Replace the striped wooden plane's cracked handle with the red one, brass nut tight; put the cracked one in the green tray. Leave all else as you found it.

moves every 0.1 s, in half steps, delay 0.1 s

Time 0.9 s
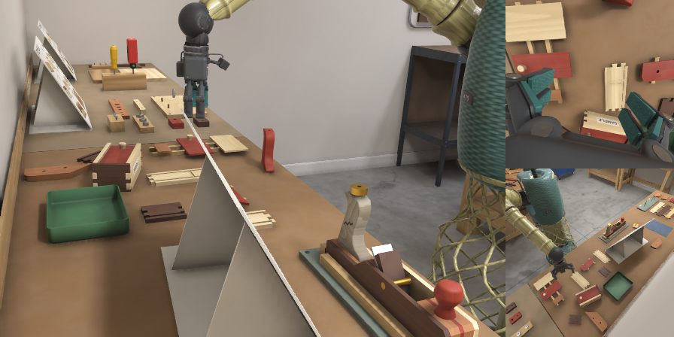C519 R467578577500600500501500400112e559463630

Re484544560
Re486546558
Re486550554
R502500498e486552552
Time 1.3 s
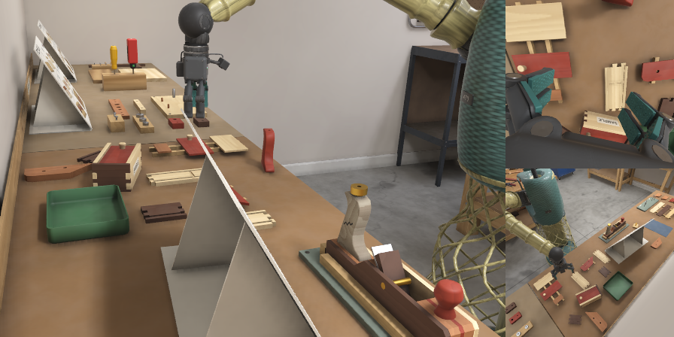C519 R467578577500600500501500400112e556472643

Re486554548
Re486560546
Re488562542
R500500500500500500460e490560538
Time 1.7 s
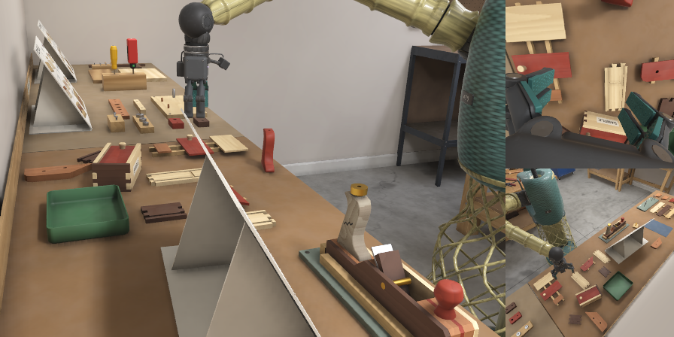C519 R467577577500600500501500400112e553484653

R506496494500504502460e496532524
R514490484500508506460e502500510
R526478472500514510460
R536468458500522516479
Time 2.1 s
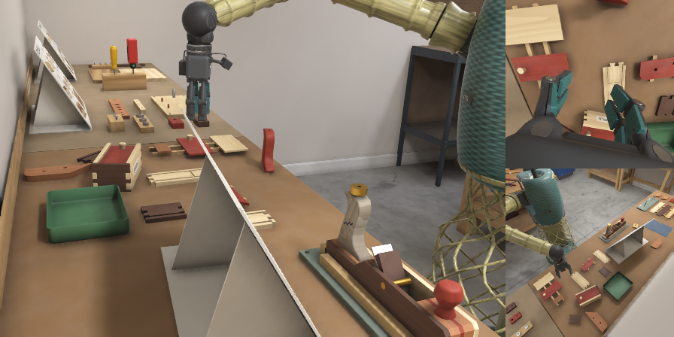C519 R469576575497600500497500400065e552491659

R548456446502530522500
R561448436506536524500e526418466
R567442429508540526500e528412446
R569440423510544528500e533406424
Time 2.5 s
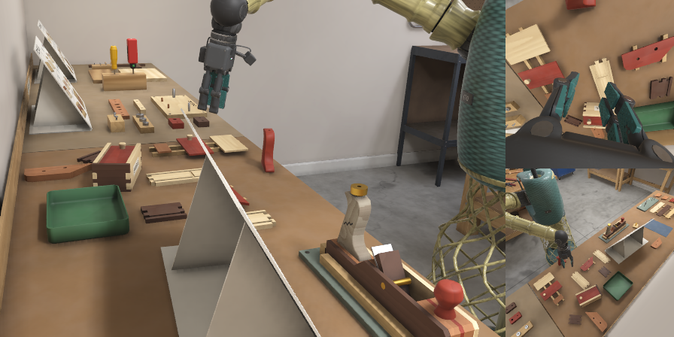C519 R480566563481598506474500404047e556477655

R571438423512544528500e535404404
R571440425514544526500e539410388
R571440425516544524500e541420374
R571440427520544524500e545432364
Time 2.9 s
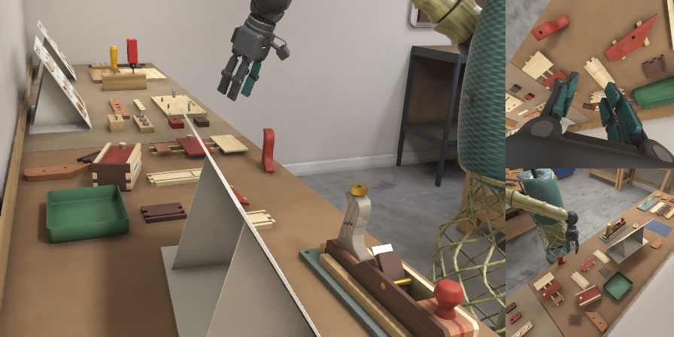C519 R495553547466591523444500417047e564457636

R571438427522544522500e549444358
R571438425522544520500e551458354
R571440427524544518500e553470356
R567444433524542516500e549484366
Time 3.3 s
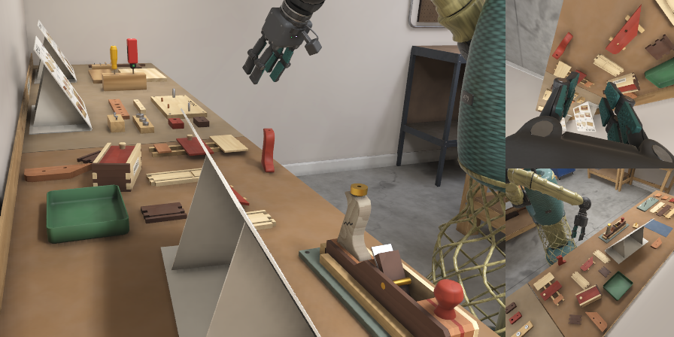C519 R510540531463579548420500440047e574444606

R556454440522536512500e543496386
R544462452518528508500e533504410
R532474468512520504500e516510442
R520482480508514502500e500514472
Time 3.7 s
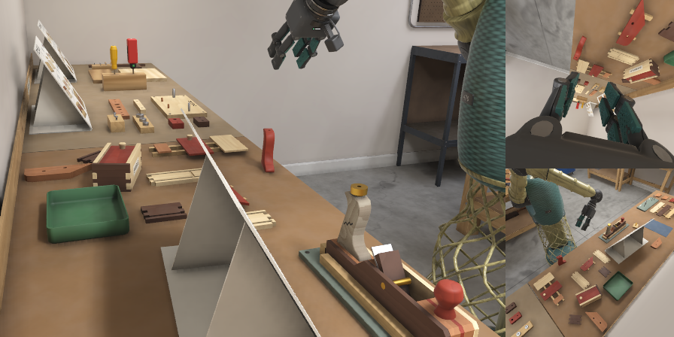C519 R522530519471568567408500461047e584442581

R510492492e494512490
R502498498502502500500e496504498
hold
hold
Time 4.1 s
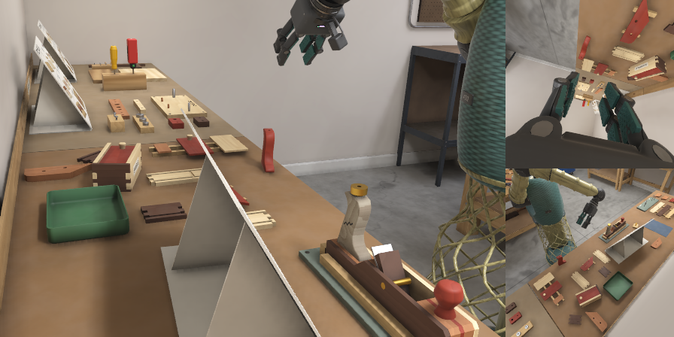C519 R523529517474566570406500465047e584444578

R500500500
Re486510512
Re470522524
Re462528528
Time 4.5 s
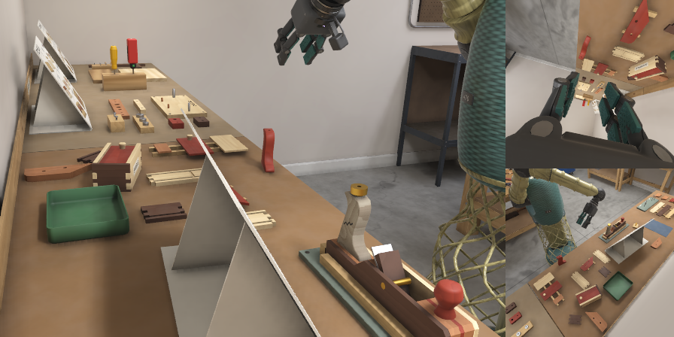C519 R524529517474566570406500465047e582445578

Re470524522
hold
hold
hold
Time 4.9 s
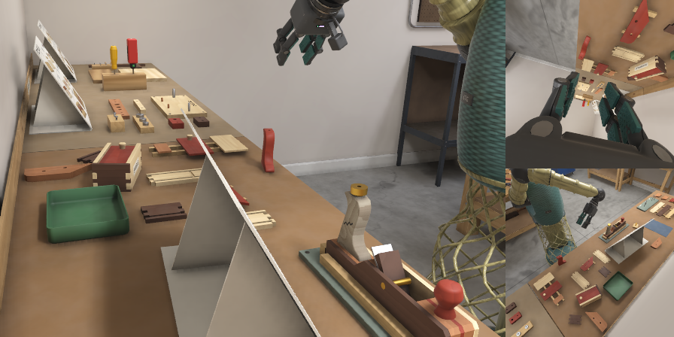C519 R523529517474566570406500465047e576450583

hold
hold
B501500506
B502500517
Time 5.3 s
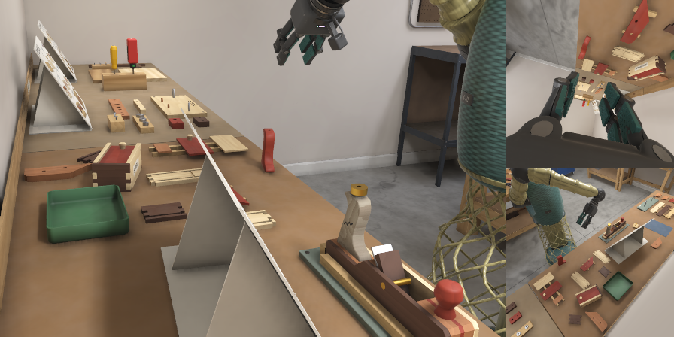C519 R523529517474566570406500465047e577449583

B503500532
R500500496 B505500545
R502500494 B506500556
B507500565
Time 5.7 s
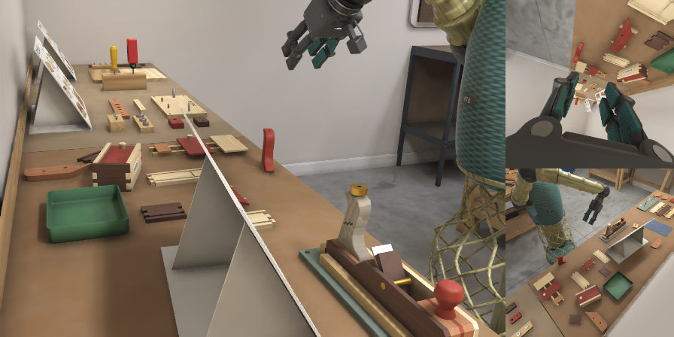C519 R528529499466566567411500455047e574449573

B508501571
B509501574
R500500498 B508501574
B508501570
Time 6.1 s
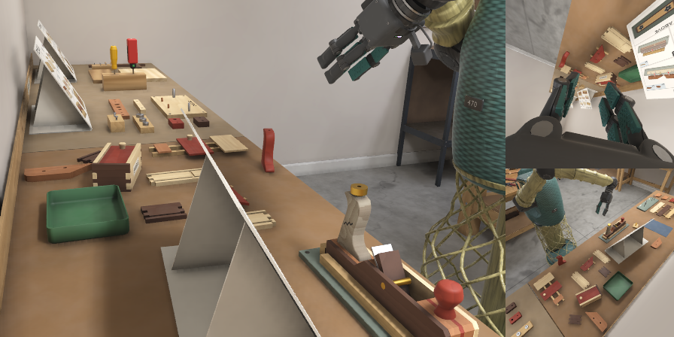C519 R543529466453566559422500437047e572450548

B507500565
B506500555
B505500545
R498500504 B504500531
